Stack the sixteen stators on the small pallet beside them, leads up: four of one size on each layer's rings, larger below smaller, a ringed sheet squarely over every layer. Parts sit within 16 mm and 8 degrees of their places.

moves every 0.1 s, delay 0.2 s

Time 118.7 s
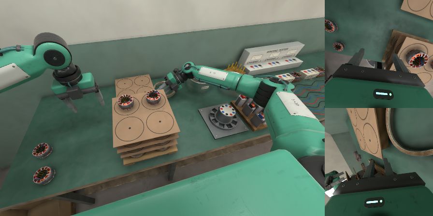C550 R494634389421557478555582515028e601584336 L425597329500600501594499534086e352557269 E484550

L455523485500496500500
L455523485500496500500
L455524485500496500500
L455524485500496500500
L455524486500496501500e491502464
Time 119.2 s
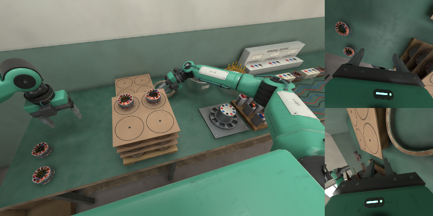C550 R494633389421557478555582515028e602583336 L403608322500600501591500541086e343560250 E484550

L455524486500496501500
L456523485500496500500
L456524485500496500500
L459523487500497500500
L464523489
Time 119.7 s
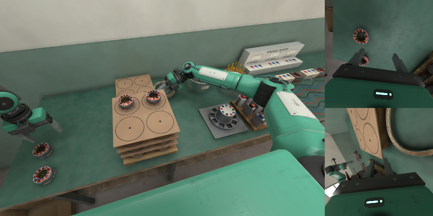C550 R494634389421557478555582515028e602584336 L377623315500600500588500547086e338563230 E484550

L475523492500499501500
L488520495
L496512497
hold
hold
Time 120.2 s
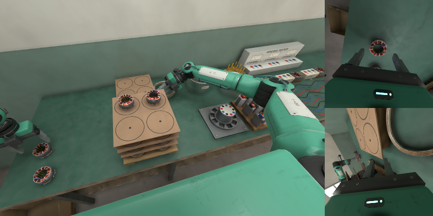C550 R494634389421557478555582515028e602584336 L361636310500600500587500550086e338564221 E484550

hold
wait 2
L502498500
hold
L502498500
hold
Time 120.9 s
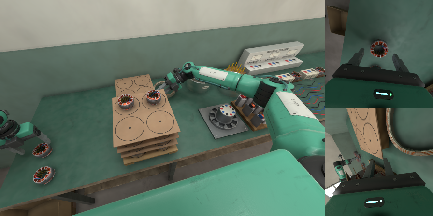C550 R494634389421557478555582515028e602583336 L361637310500600500586500550086e338565221 E484550

hold
L500509499
L500519499
L501523499500500499500
L501523499e501505508
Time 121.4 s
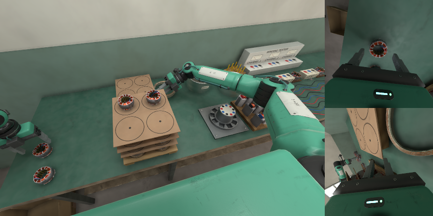C550 R494634389421557478555582515028e601584336 L361638310500600500586500550086e338565221 E484550

L501516500e501503508
L501508500e500501503
hold
hold
hold
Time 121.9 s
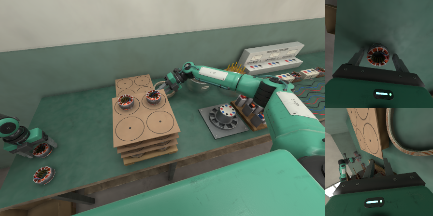C550 R494634389421557478555582515028e602584336 L361649310501600500586500550086e338567223 E484550

L501499499500500500460
L501499499500500500460
L500499499500500500460
L500499500500500500460
L501499500500500501490
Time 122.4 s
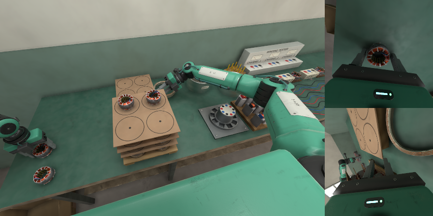C550 R494634389421557478555582515028e602583336 L361649310501600500586500550064e338567223 E484550

L501499500500500501490
L501491500500500500490
L502476500
L506460500
L512450500
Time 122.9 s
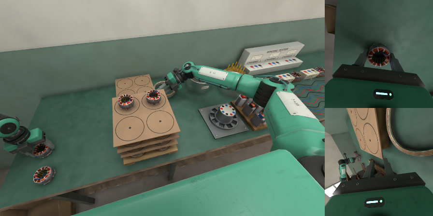C550 R494634389421558478555582515028e602583336 L361646310500600500587500550064e338566223 E484550

L519447501
L526449502
L533454502
L540459503e501492521
L544465503e502491526
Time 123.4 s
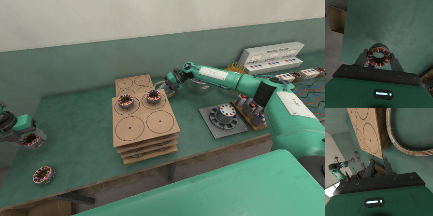C550 R494634389421557478555582515028e602583336 L369623311500600500586500550064e338562223 E484550

L547470503
L550474503
L552477504
L553480504
L553484503e513494544
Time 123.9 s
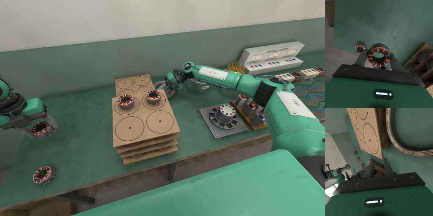C550 R494634389421557478555582515028e602583336 L393605312500600500586500550064e339558236 E484550

L554486503e516494547
L555488503e520495548
L555489504e523494548
L554489504e528491548
L554489503
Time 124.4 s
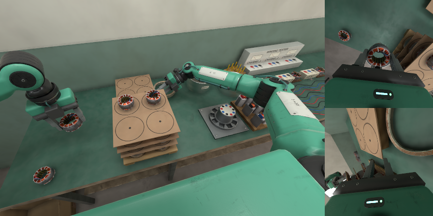C550 R494634389421557478555582515028e602584336 L422598315500600500586500550064e347556261 E484550

L555489503
L554489503501500500500
L554489503
L554489503
L553489503
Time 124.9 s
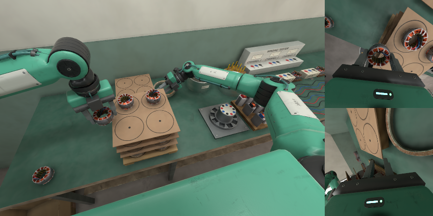C550 R494633389421557478555582515028e602583336 L455591317500600500586500550064e370549291 E484550

L553489503
L554490503
L551495503
L544504502
L532512501
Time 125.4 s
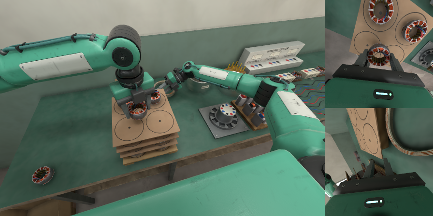C550 R494633389421557478555582515028e601583336 L482586319500600500586500550064e391545305 E484550

L517518500e515509507
L505516499e505509503
L500507499e499503500
L499501499
hold
